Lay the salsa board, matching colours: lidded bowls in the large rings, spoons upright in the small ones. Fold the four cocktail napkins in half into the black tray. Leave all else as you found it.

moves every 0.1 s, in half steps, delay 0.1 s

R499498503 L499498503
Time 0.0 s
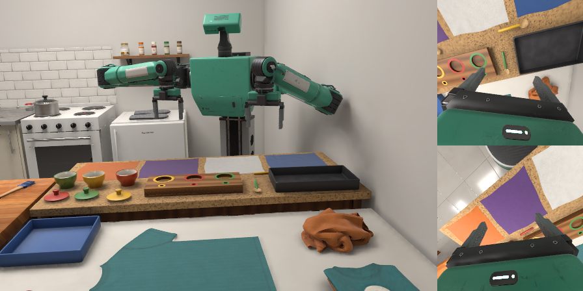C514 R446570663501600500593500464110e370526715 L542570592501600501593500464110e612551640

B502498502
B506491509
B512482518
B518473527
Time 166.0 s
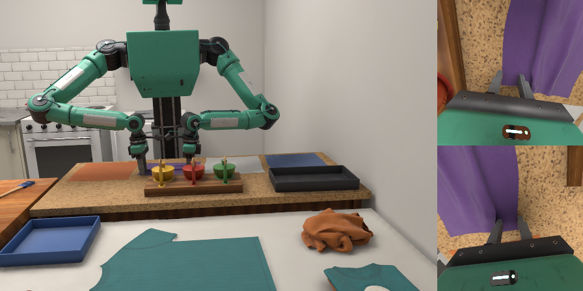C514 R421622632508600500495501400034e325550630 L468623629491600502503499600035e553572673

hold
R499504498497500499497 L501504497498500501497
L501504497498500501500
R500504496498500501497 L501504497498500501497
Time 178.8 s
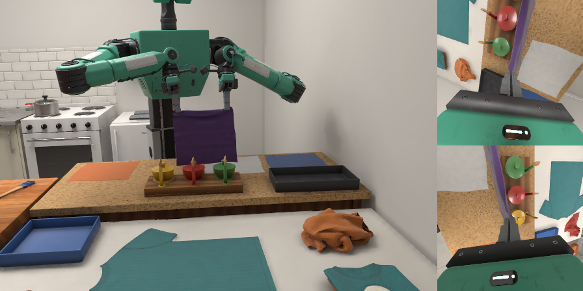C514 R469556616519594472518469407002e392517571 L515557626501595469482531593002e588544688

B516505558
L495498502499498498500 B513504546
B509503531
B504501515
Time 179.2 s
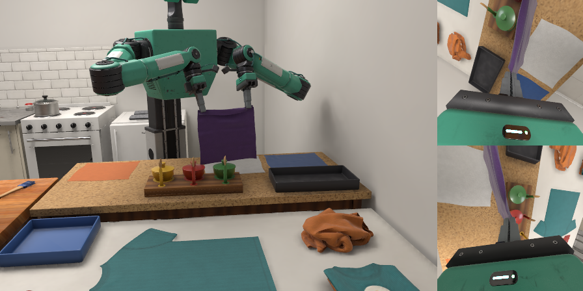C514 R489556617523594475532469411002e417517561 L533557633506595469467531589002e594544704

hold
hold
L498498501
hold
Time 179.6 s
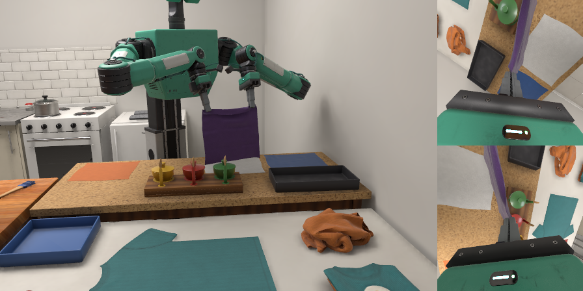C514 R490556617524594476534469411002e418517561 L534557634507595469466532589002e594544705

hold
hold
hold
hold
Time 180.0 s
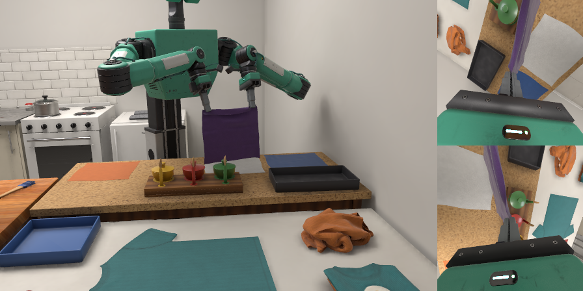C514 R491556617523594476533469411002e418517561 L535557634507595469466531589002e594544705

hold
hold
R515498504500502500500 L515496500500502500500
R534496507499504498500e536480502 L535494500499504498500
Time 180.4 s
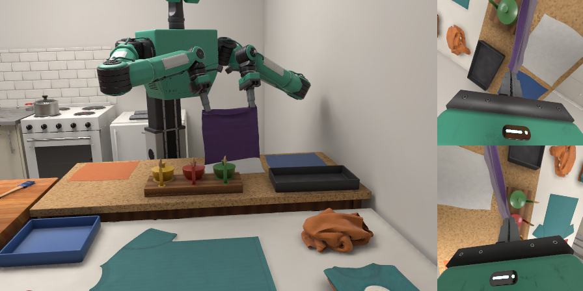C514 R491556617524594476533469411002e419517561 L534557634507595469466531589002e595544706

R552492510497506499500e558460503 L556494499499506498500
R564492511497508497500e564470507 L570494500497508497500
R569492513498508496500 L576492499497508497500
R569492513498508496500 L574490500497508497500
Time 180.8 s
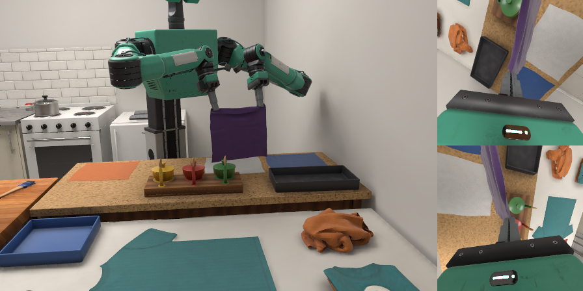C514 R502555619523593473528467410002e432511563 L547556633507594468471533590002e599540717

R568490511497508497500e566484517 L573490496497508497500
R568490511497508497500e565462517 L573490496498508496500
R568490510497508497500e562462521 L573490496498508496500
R569492509498508496500e555480521 L574490494497510497500
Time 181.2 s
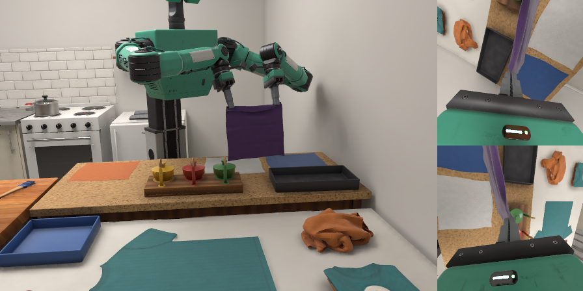C514 R517553621523593470523465409002e447505567 L563554632507594466477534591002e602535727

R567494503498508496500 L571492488497510497500
R566492497497508497500 L569490483497508497500
R565490489497508497500 L566490475497508497500
R562492481496508495500 L563492470497508497500
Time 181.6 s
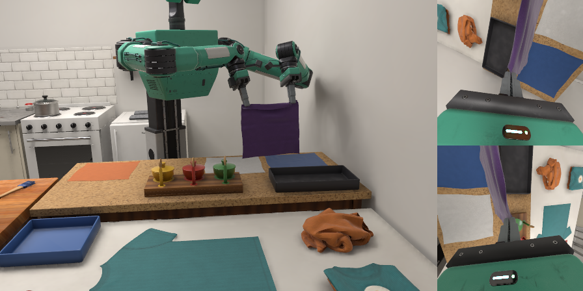C514 R532552621522592467517464408002e457504572 L579553629505593464484537592002e604533732

R556492473496508495500 L559492461497508497500e502490484
R553494466497508497500 L556492453497506497500
R549494459497506497500 L551492447497506497500
R545494454497506497500 L547494442497506497500
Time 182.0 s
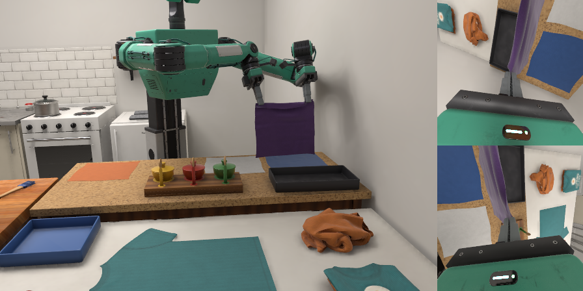C514 R545551615521591464511461408002e462502575 L592552621504592462489539592002e604531727

R538494448497506497500 L541494438496506500500
R536494447 L538494437496506500500
R535494445497504497500 L535494436497506497500
R534494443497506497500 L535494435497504497500
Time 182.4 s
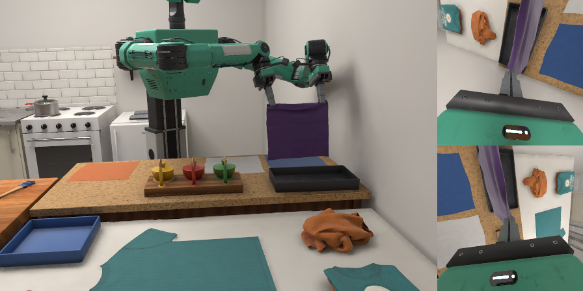C514 R554551604521590462507460409002e463501576 L601552608502591460493540591002e602531716

R531496441 L529496432497504499500
R525498437497504499500 L524498430497504499500e487488436
R517502434 L516502427497504499500
R510504432499502498500 L510502428
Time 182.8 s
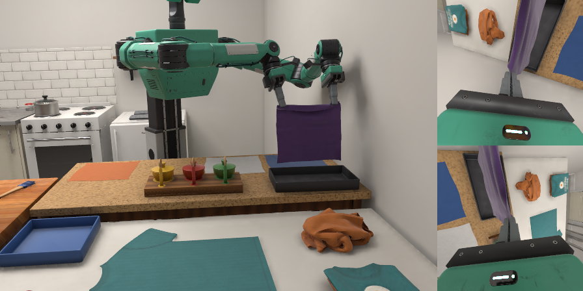C514 R561551591520589459504458409002e463501576 L608552593502591458496542591002e600529703

R503504433499502498500 L502504431
R499504439 L499504439499502498500
R498504455 L499504452
R498502470 L498500466
